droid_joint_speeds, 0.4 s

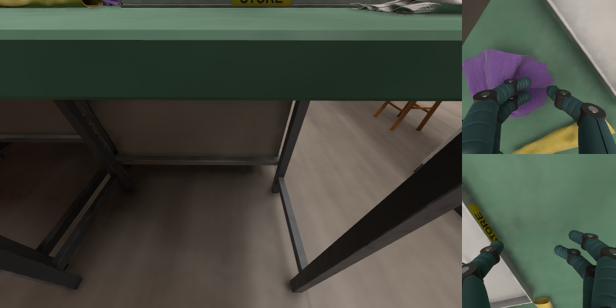R joints 137 52 -84 106 110 -82 -80, 456 -16 66, 4 8 -100, -95 30 -1, 84, tips 0 -61 146, 12 50 147, -12 30 147. L joints 122 59 -77 66 -90 94 -102, 666 264 45, 11 11 -99, -70 -70 -16, 22, tips 0 20 146, 12 -19 146, -12 -19 146. Torso joints 343. Base. Head 0 43. Camera 173 0 9, 73 0 -68, 0 -100 0

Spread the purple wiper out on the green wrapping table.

[0.00, 0.00, 0.00, 0.00, 0.00, 0.00, 0.00, 0.33, 0.000, 0.000, 0.000, 0.000, 0.000, 0.000, 0.000, 0.000, 0.000, -0.02, -0.02, 0.01, -0.06, 0.03, -0.01, -0.12, 0.82, 0.000, 0.000, 0.000, 0.000, 0.000, 0.000, 0.000, 0.000, 0.000, 0.000, 0.000, 0.000, 0.000, 0.00, 0.00]
